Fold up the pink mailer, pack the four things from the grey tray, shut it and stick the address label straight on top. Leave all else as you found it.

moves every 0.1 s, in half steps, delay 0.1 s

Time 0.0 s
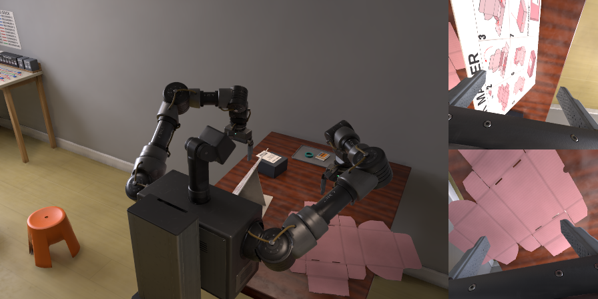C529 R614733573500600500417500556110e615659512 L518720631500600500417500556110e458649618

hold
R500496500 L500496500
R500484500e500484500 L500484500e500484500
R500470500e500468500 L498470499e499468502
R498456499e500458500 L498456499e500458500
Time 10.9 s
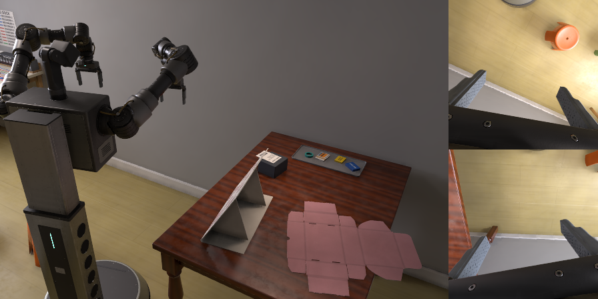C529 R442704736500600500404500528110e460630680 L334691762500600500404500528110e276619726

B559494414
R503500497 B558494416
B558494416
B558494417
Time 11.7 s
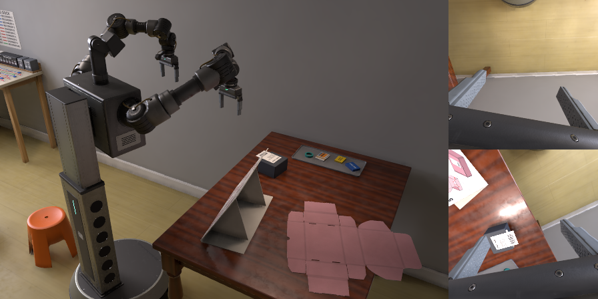C529 R515704710500600500432500573110e500630652 L435691788500600500432500573110e367619787

B556495421
B554495423
B554496425
B554496426
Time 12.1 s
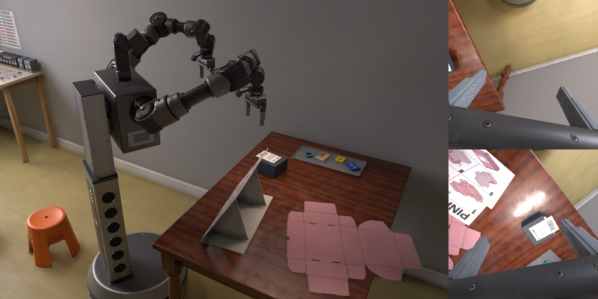C529 R542704683500600500453500588110e513630631 L485691780500600500453500588110e419619796

B553496426
B551496428
R499500497 B550497431
B549497432
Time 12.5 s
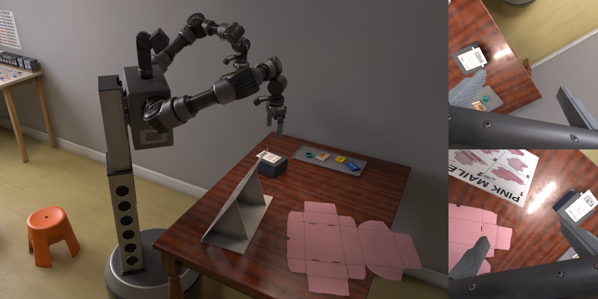C529 R561704654500600500476500597110e521630610 L528691761500600500476500597110e469619793

B547497433
B546497435
L498498499 B544497438
B542498440
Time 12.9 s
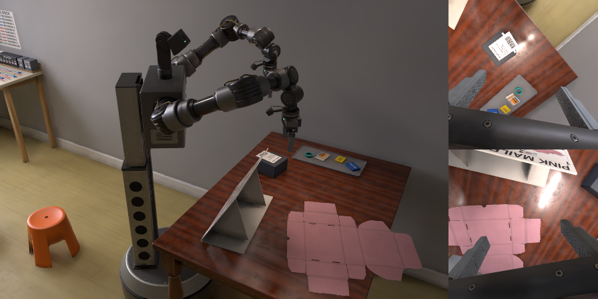C529 R571704625500600500497500600110e523630590 L563691736500600500497500600110e512619779

B541498443
R497498501 B540498444
B537498447
B535498450
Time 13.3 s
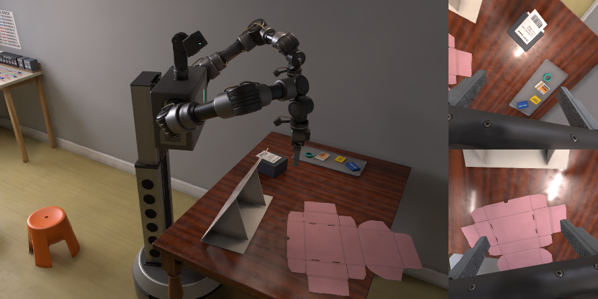C529 R575704598500600500516500599110e521630573 L587691709500600500516500599110e546619760

B534499453
B532499457
L498500504 B529499459
L498500504 B527499461
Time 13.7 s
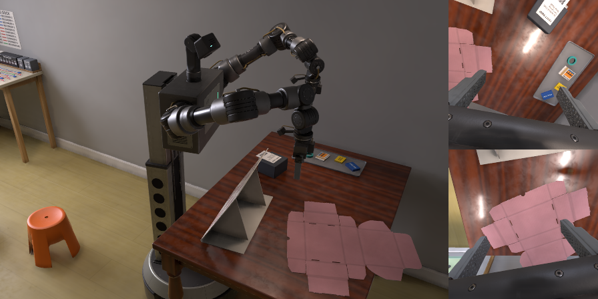C529 R574704576500600500530500595110e517630559 L603691684500600500531500595110e571619741

B525499465
B523499468
R499498502 B521500471
B518500475
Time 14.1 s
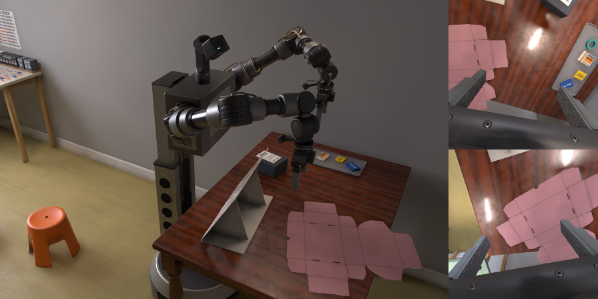C529 R572704560500600500541500591110e512630549 L612691664500600500541500591110e587619723

B515500476
B513500479
L497498503 B511500483
R499500502 B508500486
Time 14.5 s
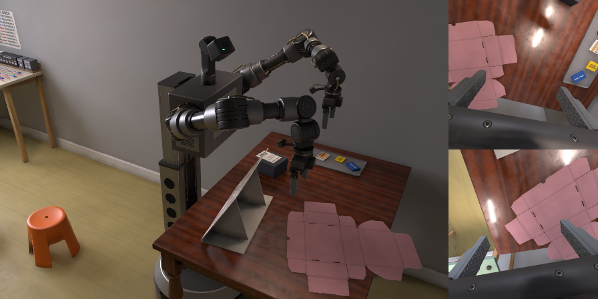C529 R570704551500600500547500588110e510630543 L617691653500600500547500588110e597619712

R501500503 B506500489
hold
B501500497
hold
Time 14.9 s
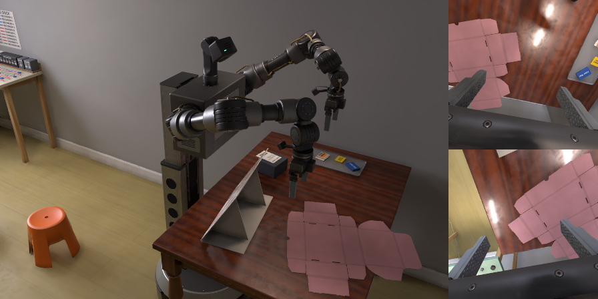C529 R569704548500600500549500587110e509630541 L618691649500600500549500587110e600619707

hold
hold
hold
hold
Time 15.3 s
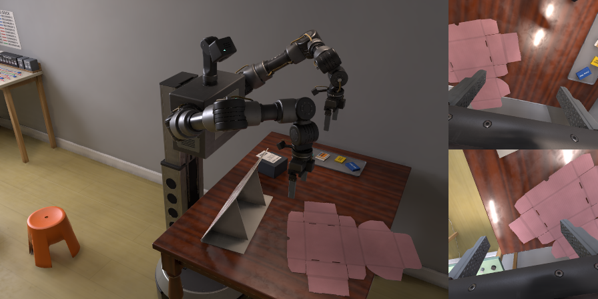C529 R569704548500600500549500587110e508630541 L618691648500600500549500587110e600619707

hold
L472508489496514505460e496494505
L446516473492526510460e491488505
L437520470491532511460e494490504
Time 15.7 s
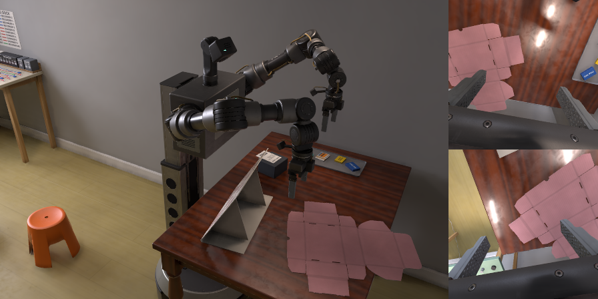C529 R569704548500600500549500587110e508630541 L614692647498600498555503584110e600619707

L435520469490532513460e502502501
L437520470490532513460
L439520470490532513473
L439520470490532513500
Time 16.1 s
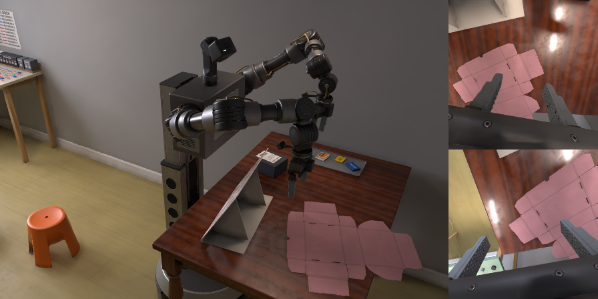C529 R568704548500600500549500587110e508630541 L600696640488599494572513568056e600619707

L437522470490532513500
L435520469490532513500
L437520470490532513500
L437522470488532512500
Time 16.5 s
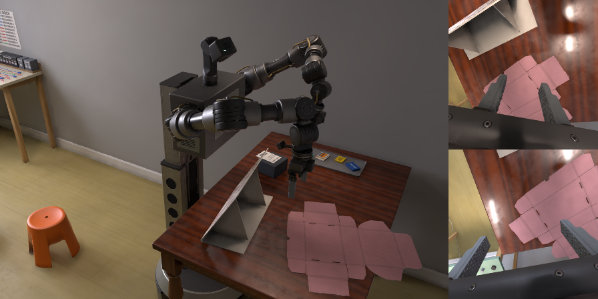C529 R569704548500600500549500587110e508630541 L586701633476597491585525547050e602624704

L439520470486530512500
L439520470483528510500
L437520470480528511500
L437520470480528511500
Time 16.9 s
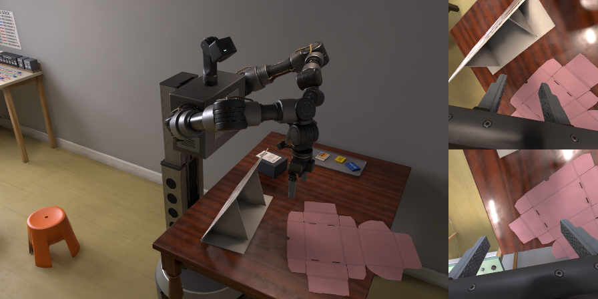C529 R569704548500600500549500587110e508630541 L573706627466593488590536524050e605630699

L437520470481530509500
L437520470481528509500
L437520470481528509500
L439520470481528509500
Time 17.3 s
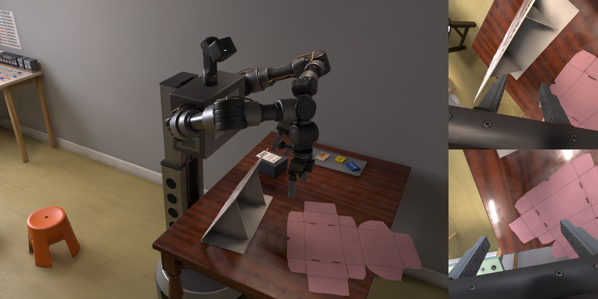C529 R569704548500600500549500587110e508630541 L559710620456588483590544498050e607638694

L439520470481528509500e499530467
L439520470481528509500e496530464
L442520472483526510500e496532464
L464512483489516506500
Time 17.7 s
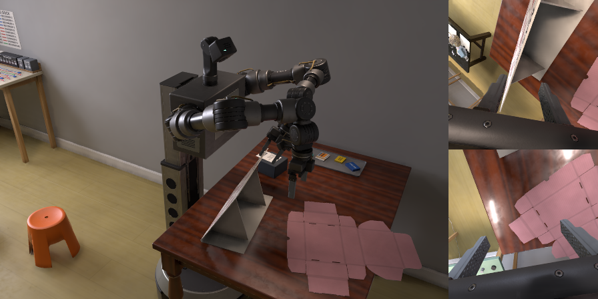C529 R569704548500600500549500587110e508630541 L545715614446582482583549473050e606644687

hold
hold
hold
hold
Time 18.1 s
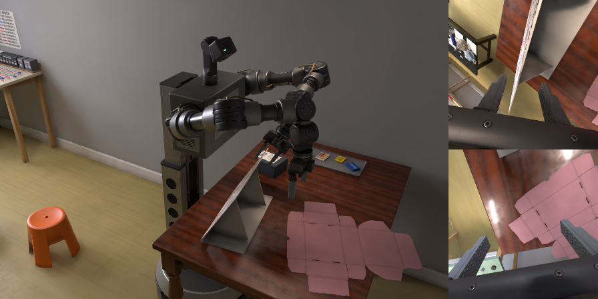C529 R569704548500600500549500587110e508630541 L542716613444581482581549467050e606647684

hold
L479528493
L460556488
L458562487
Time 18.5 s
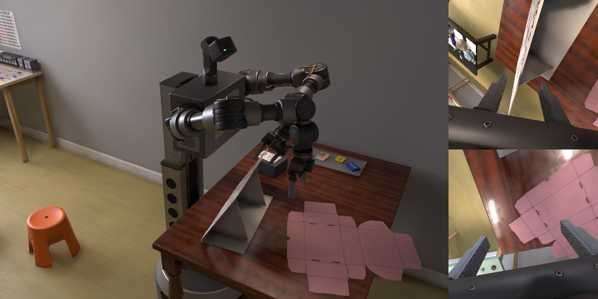C529 R569704548500600500549500587110e508630541 L539720612444581482581549467050e606649682

L464552487
L465548490
L469542491
L482526497
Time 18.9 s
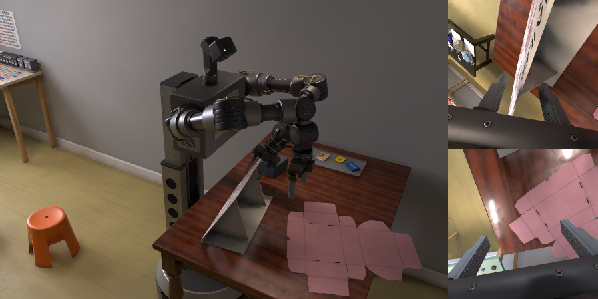C529 R569704548500600500549500587110e508630541 L531732609444581482581549467050e603658674

L494508498
L500500500
L500500500500500500460
L500500500500500500460
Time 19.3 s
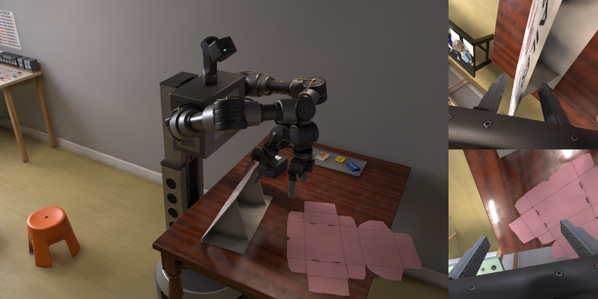C529 R569704548500600500549500587110e508630541 L530734609444581482581549468050e603661672

L500500500500500500460
L500500500500500500462
hold
hold
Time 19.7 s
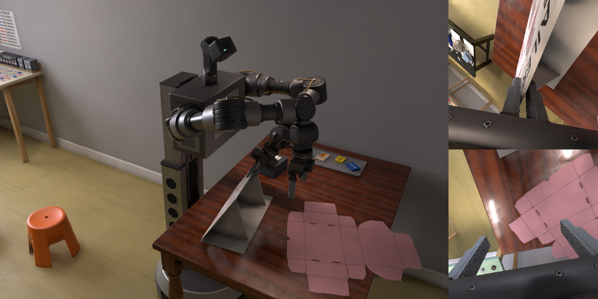C529 R569704548500600500549500587110e508630541 L530734608444581482581549467010e603661672

L502502501
hold
hold
hold
L472498532501512498500e495486496
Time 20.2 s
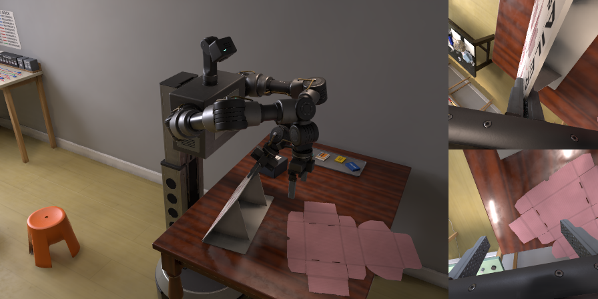C529 R569704548500600500549500587110e508630541 L530734608443580482580550467003e603661672

L444494561501524498500e490482492
L430494575501530498500e488488486
L426496575500530500500e484494480
L425498577502530501500e482496475
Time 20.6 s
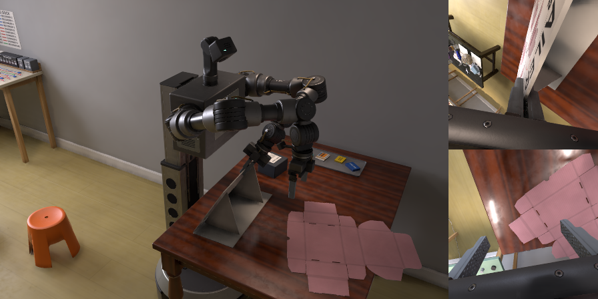C529 R569704548500600500549500587110e508630541 L521733619442581490576548456003e601659671

L434498570502526501500e482500475
L460502544502518501500e488504482
L485506515502508501540e495502491
L499506502502502501540
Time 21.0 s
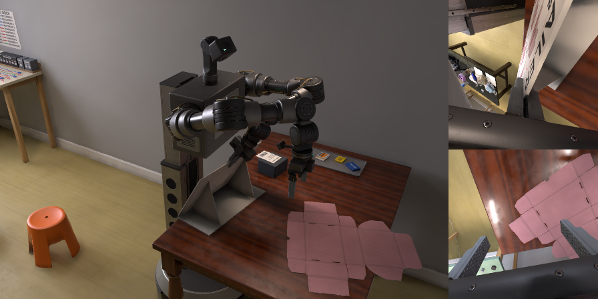C529 R569704548500600500549500587110e508630541 L507733633441581501567549443003e598659667

L502504501500500500540
L499502502500500500537
hold
hold
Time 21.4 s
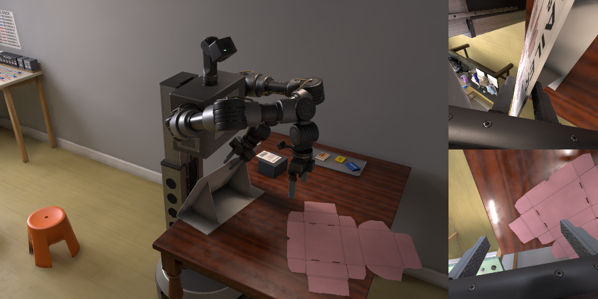C529 R569704548500600500549500587110e508630541 L507734633441580502566550443035e598659667

L504496500
L520472498
L538446498
L546434499
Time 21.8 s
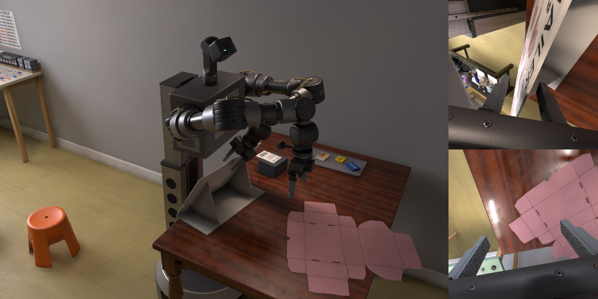C529 R569704548500600500549500587110e508630541 L509732633441580502566550443043e599657668

L545438501
L528462501
hold
L500500500
